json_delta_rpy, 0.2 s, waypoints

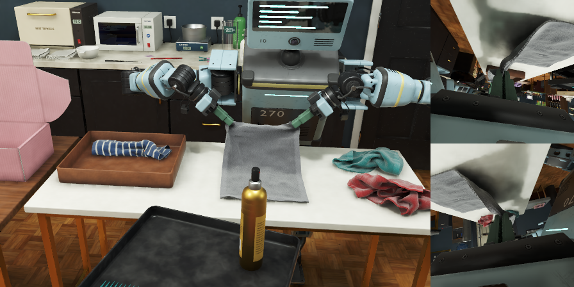R 362 -202 943, 2 75 -66, -100 1 -2, 4. L 369 18 948, 1 -74 -67, 100 0 2, 3. Base. Camera 1670 -118 1477, -90 -9 -43, -10 99 1

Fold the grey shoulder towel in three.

{"right": {"position": {"x": 9.0, "y": -0.1, "z": -4.0}, "rotation": {"roll": 0.0, "pitch": 0.0, "yaw": -0.1}}, "left": {"position": {"x": 7.8, "y": 1.8, "z": -6.0}, "rotation": {"roll": 0.0, "pitch": 0.5, "yaw": 0.5}, "grip": 0.03}, "base": {"forward": 0.0, "left": 0.3, "turn_left": 0.0}}
